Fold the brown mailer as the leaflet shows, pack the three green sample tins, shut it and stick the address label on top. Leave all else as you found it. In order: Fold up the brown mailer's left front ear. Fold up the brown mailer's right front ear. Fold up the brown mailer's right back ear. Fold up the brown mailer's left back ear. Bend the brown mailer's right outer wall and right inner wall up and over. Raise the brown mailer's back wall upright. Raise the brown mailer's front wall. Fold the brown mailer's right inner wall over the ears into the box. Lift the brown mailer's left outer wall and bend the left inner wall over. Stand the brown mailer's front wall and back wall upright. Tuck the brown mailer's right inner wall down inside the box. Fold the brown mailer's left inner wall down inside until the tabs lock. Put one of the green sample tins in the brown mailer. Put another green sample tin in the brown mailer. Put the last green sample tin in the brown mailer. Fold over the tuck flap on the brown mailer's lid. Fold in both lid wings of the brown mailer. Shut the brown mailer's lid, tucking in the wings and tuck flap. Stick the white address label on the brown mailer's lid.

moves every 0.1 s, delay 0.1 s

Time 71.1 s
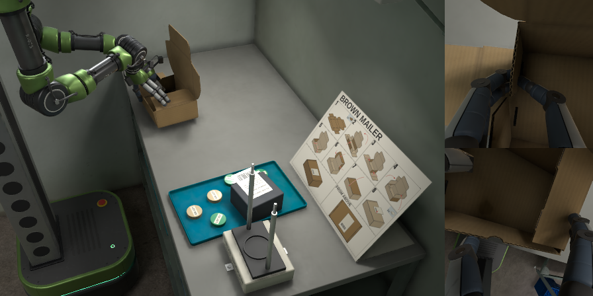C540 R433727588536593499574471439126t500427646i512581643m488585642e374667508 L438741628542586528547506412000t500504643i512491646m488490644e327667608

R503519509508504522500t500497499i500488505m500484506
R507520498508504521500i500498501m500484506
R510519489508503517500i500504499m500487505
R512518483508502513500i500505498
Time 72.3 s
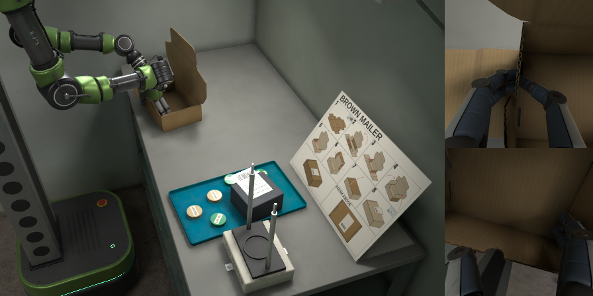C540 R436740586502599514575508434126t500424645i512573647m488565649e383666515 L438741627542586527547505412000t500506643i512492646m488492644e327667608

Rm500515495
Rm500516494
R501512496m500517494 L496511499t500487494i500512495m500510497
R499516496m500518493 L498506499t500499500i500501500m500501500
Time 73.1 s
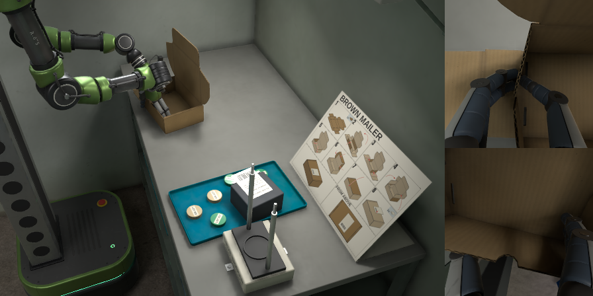C540 R435742587504599513575506434126t500427646i512577645m488583643e383667515 L438740627541587526547505412002t500509644i512490646m488489645e327667608

Rt500499500i500494503m500501500 L497453496t500513501i500490500m500487501
Ri500490505m500496503 L492441496m500490502
Rt500499499i500488505m500493504 L491447498i500495500m500496501
Rt500499499i500486506m500491505 L494466499t500502501m500500501
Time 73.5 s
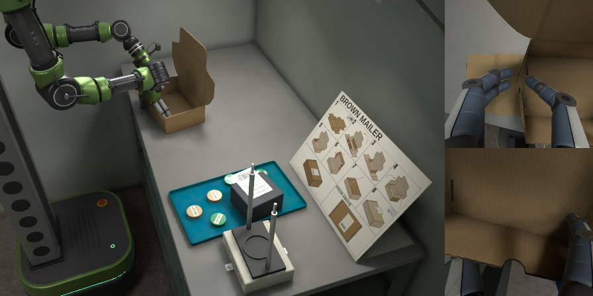C540 R435743587505599513575504434126t500426646i512582643m488587640e382667514 L436724627541587526547505412024t500521645i512481646m488478646e323667607

Ri500485506m500488506
Rt500499499i500484506m500486506
Ri500483507m500484507
Rt500499500i500482507m500482508
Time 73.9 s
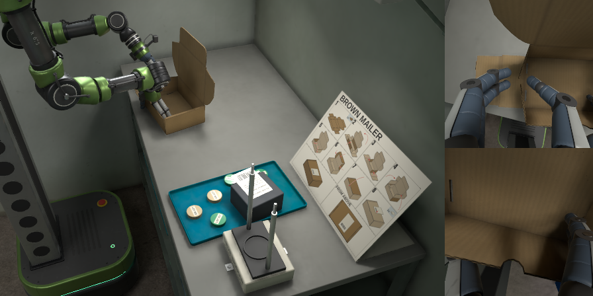C540 R435743587506599512575504434126t500425645i512580644m488585641e382667514 L435718626541587526547505412026t500522645i512479646m488479646e321667607

Ri500481507m500480508
Ri500480507m500478509
Ri500479507m500476509 L501500499
Ri500478508m500474510
Rt500501500m500472510
Rt500502501i500477508m500470511
Ri500476508m500469511
Rm500467511
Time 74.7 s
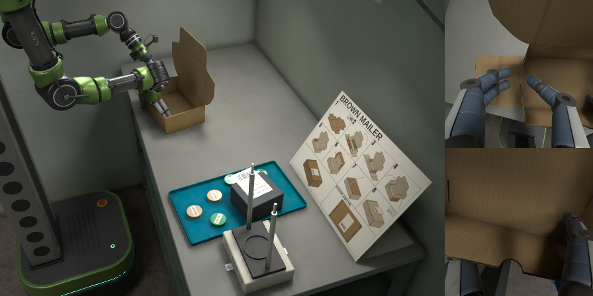C540 R436743586507599511575502434126t500424645i512578645m488583643e382667514 L435718626541587526547505412026t500522646i512479646m488479646e321667607

Ri500475507m500466510
Ri500475507m500464511 L498500504t500505500i500496500m500496500
Rt500502501i500475507m500463511 L485498526t500513500i500487500m500487500
Ri500474507m500461510 L471496550t500521500i500479500m500479500
Rm500460510 L464496560t500525500i500474500m500474500
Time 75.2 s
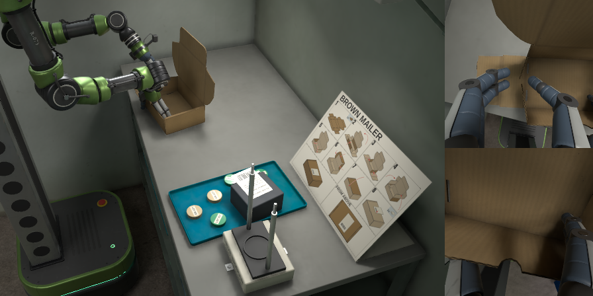C540 R436743586507599511575502434126t500424645i512576646m488581644e382667514 L434718629541587526547505412034t500526646i512475646m488475646e320666606

Rm500459510 L463498557t500527500i500472500m500472500
Rt500503500i500474506m500457509 L465502551500499501500t500525500i500472500m500472500
Rt500503501m500456509 L465508547499496503500t500526499i500478500m500478500
Ri500474506m500455509 L462515543497489507500i500487500m500487500
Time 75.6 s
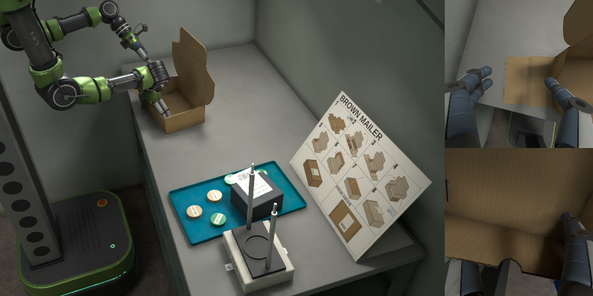C540 R436743586508599510575501434126t500425645i512575646m488581644e382667514 L421717648541587526547504412096t500557646i512444647m488444647e319666601

Rm500456508 L459522539496481512500i500490499m500490499
L458527532493473517500
Rt500499500i500483504m500459507 L459530526492468520500i500496500
Ri500485504 L462531521491465522500
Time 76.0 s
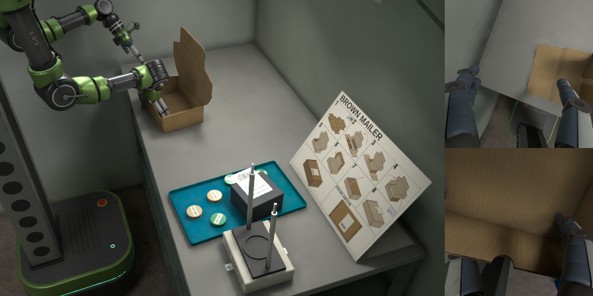C540 R436742586508599510574501433126t500427646i512567649m488574646e381667514 L407723662526593527562506421126t500575645i512427646m488427647e322666599

Ri500487504m500460507 L466529516491466521500
Ri500488503 L477520510494475515500
Ri500490503 L489510505497487508500
Ri500491503
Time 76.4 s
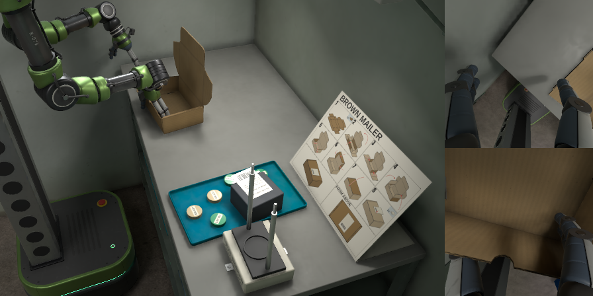C540 R436742586508599510574501433126t500425646i512567649m488573646e381667514 L394733668494598521584516449126t500575645i512426647m488426646e325667602

Ri500493502m500460507
Rt500500499i500494502
Ri500495502
Ri500497501 L511500493
Rt500499500i500498501m500460508 L527498481
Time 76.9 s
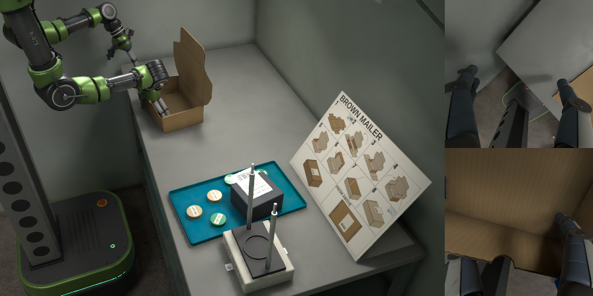C540 R436742586508599510574501433126t500426645i512567649m488574646e381667514 L393734668491598520586518452126t500575645i512426647m488426646e326667602

Ri500499501 L543496469500501500500
Ri500500501 L551494463500502500500
Ri500501500 L553494461
Ri500502499 L553494460499502500500
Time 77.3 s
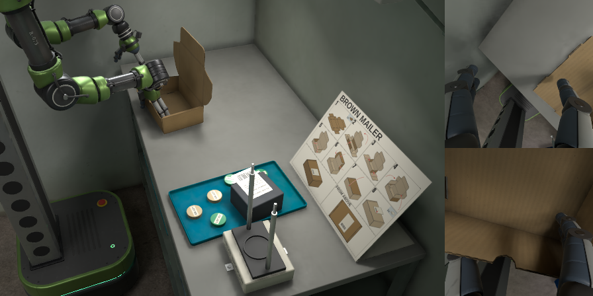C540 R435742586508599510574501433126t500424645i512568649m488575647e381667514 L404733660491597520585518451126t500575645i512426647m488426646e327667605

Ri500503499 L549494461
Ri500504498m500458507 L542495463
Ri500504498 L533496464500501499500
Ri500504498 L524498464
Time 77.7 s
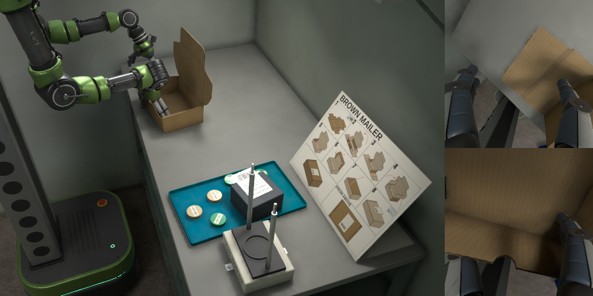C540 R435742586507599510574501433126t500424645i512570648m488575647e381667514 L420730647491597520584519450126t500575645i512426647m488426646e333667610

Ri500504499 L518500464
Rt500501500i500502499m500458506 L517500468
Ri500501500 L510500483
L496500507499500500500
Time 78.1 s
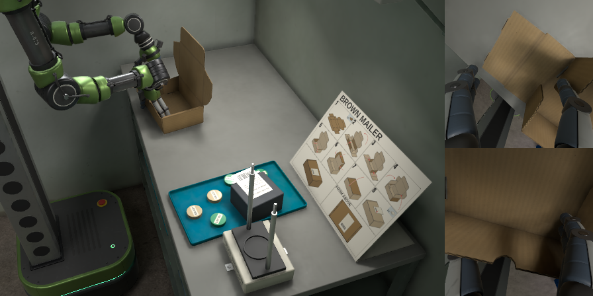C540 R435742586507599509574501433126t500425645i512574647m488575647e382667514 L428730635491597521584518449126t500575645i512426647m488426646e335667610

Rm500458506 L479502530
L467504543
Rt500500501 L461505547
Rm500458507 L459506546
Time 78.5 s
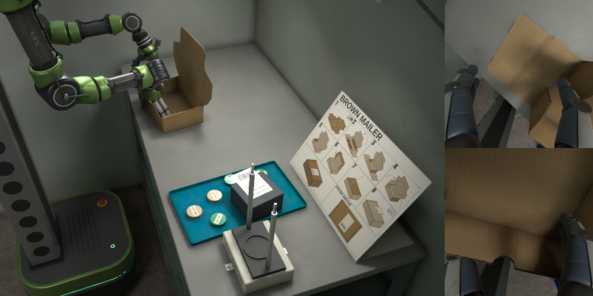C540 R435742586507599509574501433126t500425645i512575647m488574646e382667514 L423730641492598520584518449126t500575645i512426647m488426646e332667610

Rm500457507 L460506544
L461506542
L462507541
Rt500501500 L463507540
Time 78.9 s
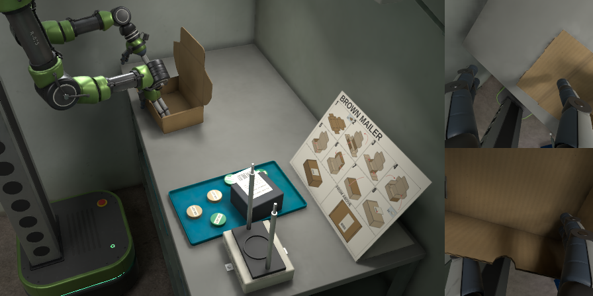C540 R435742586507599510574501433126t500424646i512575647m488575646e382667514 L409732657492598519584517449126t500575645i512426647m488426646e328667606

R496518496507499509500m500456507 L470505532
L482503519
Rt500501500m500456508
hold
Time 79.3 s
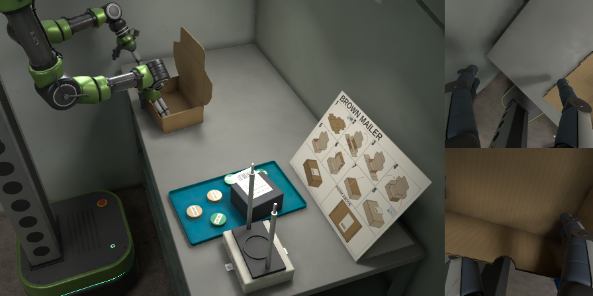C540 R435742586507599509574501433126t500425646i512575647m488575646e382667514 L398734668492598519584517449126t500575645i512426647m488426646e328667605

hold
hold
L502512499
Rt500499500 L503521498
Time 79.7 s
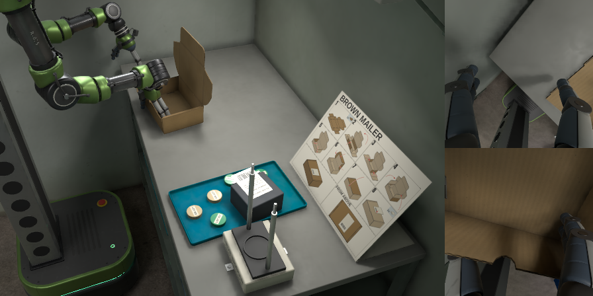C540 R435742586507599509574501433126t500426646i512575647m488575646e382667514 L397734669492598520584518449126t500575645i512426647m488426646e328667605

L505520496
L506511493
L506504491
L506501490
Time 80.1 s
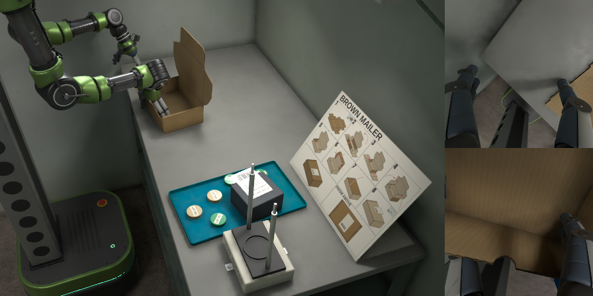C540 R435742586507599509574501433126t500424645i512575647m488575646e382667514 L398740667491598520584518449126t500575645i512426647m488426646e328667605

L505499493
Rm500455507 L503497495500501500500t500503500
R496518495t500501500 L502493496498502497500t500505499
L501489496496502493500t500507498
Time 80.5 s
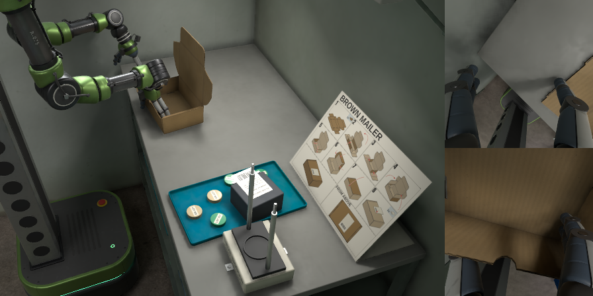C540 R435742586507599509574501433126t500424645i512575647m488575646e382667514 L399739666492598520585518450126t500570648i512426647m488426646e328667605

Rm500454507 L501487495494503489500t500508497
L502486493492503486500t500510496
L504485490491503485500t500511495
L507484486490503484500t500512494
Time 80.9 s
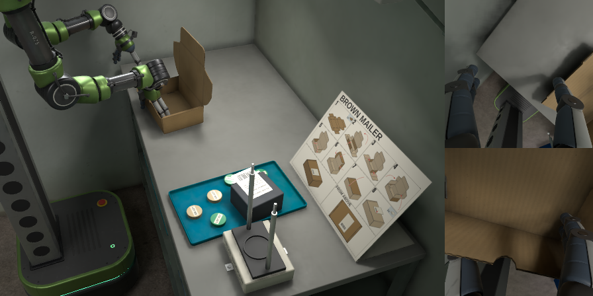C540 R435742586507599509574501433126t500426646i512575647m488575646e382667514 L399734665505599514585503448126t500569648i512426647m488426646e326667603

L510483482490504484500t500513494
Rt500499500m500453507 L512483481489505485500t500512494
L510488486492504490500
hold
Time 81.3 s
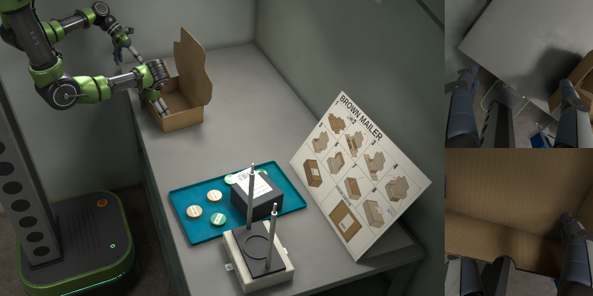C540 R435742586507599509574501433126t500425645i512575647m488575646e382667514 L403729659523597502581482445126t500580643i512426647m488426646e325666599

L503498498t500502499
Lt500500499
Rt500501500 Lt500499500
Lt500498501
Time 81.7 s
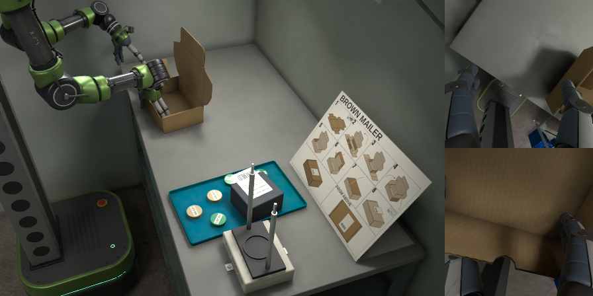C540 R435742586507599509574501433126t500424645i512575647m488575646e382667514 L403727658526597499580478445126t500580643i512426647m488426646e325666599

Lt500498501
Lt500498502
Lt500498501
hold
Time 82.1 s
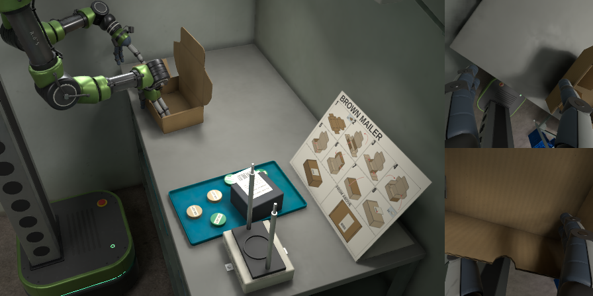C540 R435742586507599509574501433126t500425645i512575647m488575646e382667514 L403727658526597499580478445126t500577645i512426647m488426646e325666599

L504501498501503500500t500494501i500505500m500506501
L516502495503513499500t500488500i500512500m500513500
L528504492505524499500t500488500
L535506489505533498500t500490499i500510499m500510499
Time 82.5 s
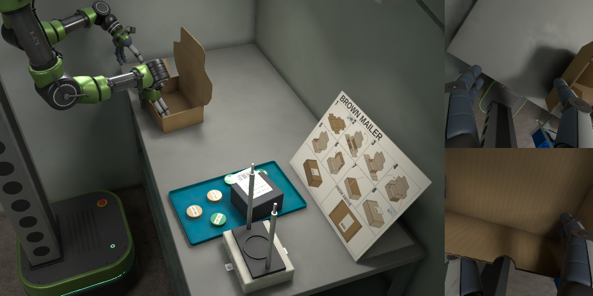C540 R435742586507599509574501433126t500425645i512575647m488575646e382667514 L406728657526596499575479438115t500567646i512434647m488435647e326667600

L536509486504535497500t500490499i500510499m500511499
L533510481502530495500t500489500i500511500m500512500
L529510476500521493500t500489500i500512500m500513500
L526508473498513491500t500488500i500512500m500513500
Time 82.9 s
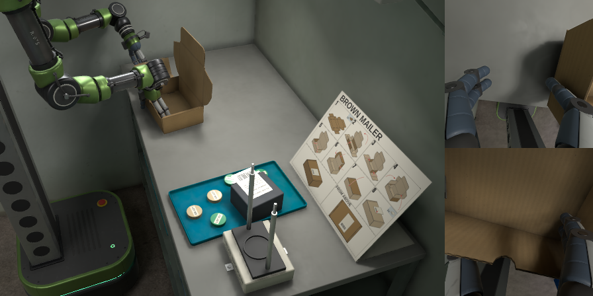C540 R435742586507599509574501433126t500425645i512575647m488575646e382667514 L417731652529595493546479414089t500553646i512446647m488448646e333667610

L524506472495507489500t500489500i500512500m500513500
L525502473492506486500t500489500i500512500m500512500
L526499474488506483500t500488500i500512500m500512500
Rt500499500 L527496474486507481500t500488500i500512500m500511500
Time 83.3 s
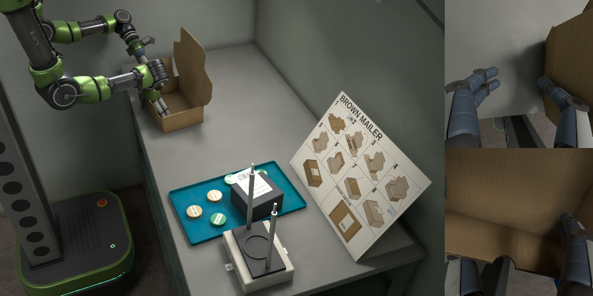C540 R435742586507599509574501433126t500425645i512575647m488575646e382667514 L426732643541590483533468411062t500540646i512460647m488462646e335667612

L526494475485508481500t500497499i500503500m500503500
L524490479485509482500t500487497i500511498m500511498
L522486482487508485500t500478492i500519495m500519495
Rt500501501 L521486482493505488500t500476492i500521495m500521495
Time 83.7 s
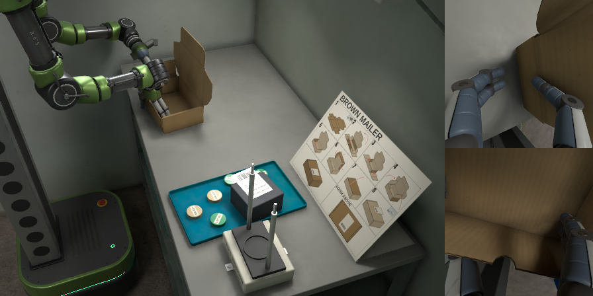C540 R435742586507599509574501433126t500424645i512575647m488575646e382667514 L434729634557574464515447416037t500526644i512471646m488473646e339667615

L520489480500502492500t500508503i500498502m500496502
L519495479508497495500t500520507
L517500479515492498500t500526508
R495518496t500501500 L513508479523486503500t500527507
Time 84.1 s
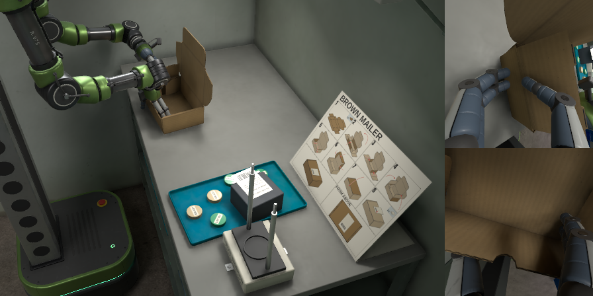C540 R435742586507599509574501433126t500425646i512575647m488576646e382667514 L441725629563569464509447415021t500513641i512476646m488476646e341667616

Ri500499500 L510515480530481506500t500530507i500498500
L509523484533478508500t500531506
Ri500496501 L509529490532478508500t500530504
L509538498526481508500t500530504
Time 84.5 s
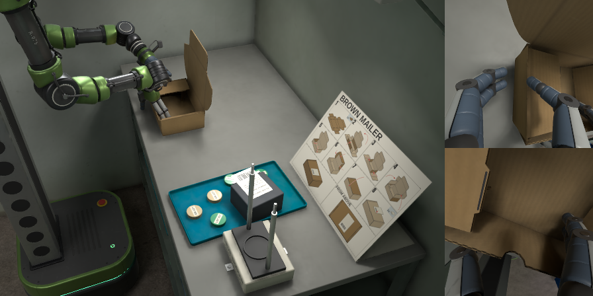C540 R435743585507599509574501432126t500425646i512577645m488580644e382667514 L445726626564577503531478407033t500523643i512473647m488473647e330667608

R504502501500500500500i500496502 L505503501500500501500t500527504i500501500m500501500
Ri500496502 Lt500525505
R505503502i500498501m500452507
Ri500501500 Lt500518502
